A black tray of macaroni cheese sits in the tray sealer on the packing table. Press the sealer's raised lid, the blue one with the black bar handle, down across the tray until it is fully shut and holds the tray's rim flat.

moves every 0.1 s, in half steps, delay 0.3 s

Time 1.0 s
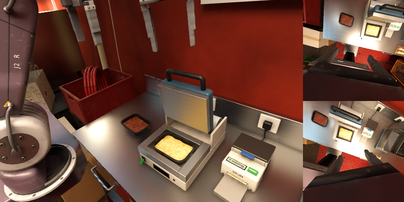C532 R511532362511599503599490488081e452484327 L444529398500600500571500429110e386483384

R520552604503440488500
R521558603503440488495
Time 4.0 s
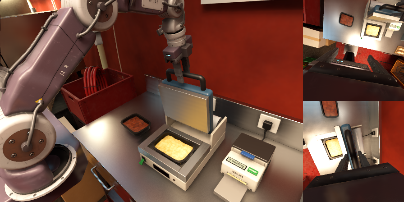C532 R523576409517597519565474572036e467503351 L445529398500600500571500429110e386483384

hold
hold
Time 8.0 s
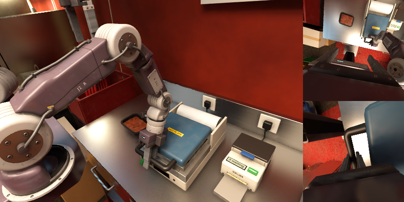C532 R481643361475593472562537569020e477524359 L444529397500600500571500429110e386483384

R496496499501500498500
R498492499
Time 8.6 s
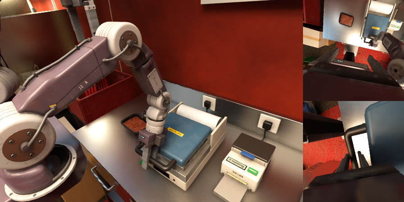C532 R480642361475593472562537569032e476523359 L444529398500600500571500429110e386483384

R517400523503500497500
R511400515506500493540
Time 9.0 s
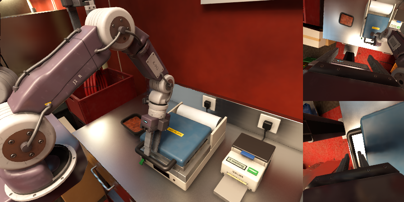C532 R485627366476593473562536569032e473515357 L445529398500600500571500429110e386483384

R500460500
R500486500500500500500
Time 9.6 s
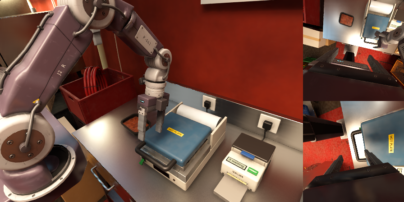C532 R486609368480595478564530571080e466502350 L444529398500600500571500429110e386483384

hold
hold
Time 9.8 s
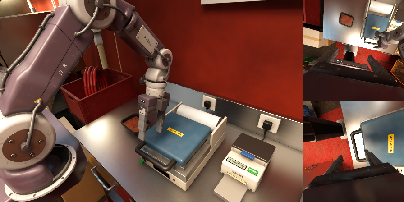C532 R486609368480595477564530571080e466502350 L445529398500600500571500429110e386483384

hold
hold
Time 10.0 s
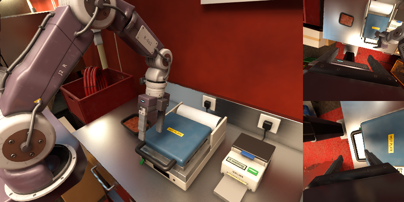C532 R486609368480595477564530571080e466502350 L445529398500600500571500429110e386483384

hold
hold
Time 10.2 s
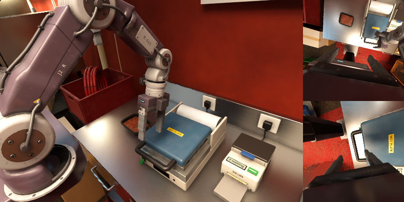C532 R486609368480595477564530571080e466502350 L444529398500600500571500429110e386483384

hold
hold
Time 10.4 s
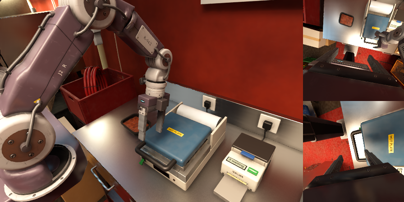C532 R486609368480595477564530571080e466502350 L445529398500600500571500429110e386483384

hold
hold
hold
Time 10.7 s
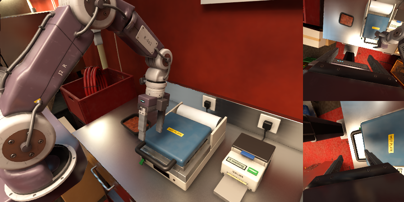C532 R486609368480595477564530571080e466502350 L445529398500600500571500429110e386483384

hold
hold
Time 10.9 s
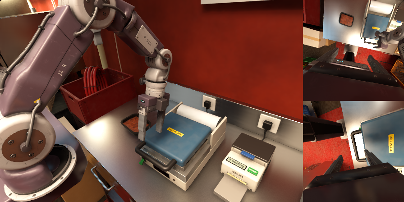C532 R486609368480595477564530571080e466502350 L444529398500600500571500429110e386483384

hold
hold
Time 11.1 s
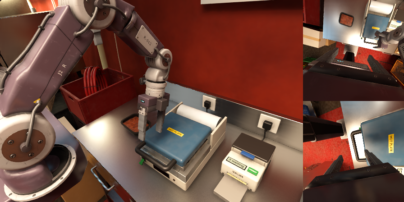C532 R486609368480595477564530571080e466502350 L445529398500600500571500429110e386483384

done
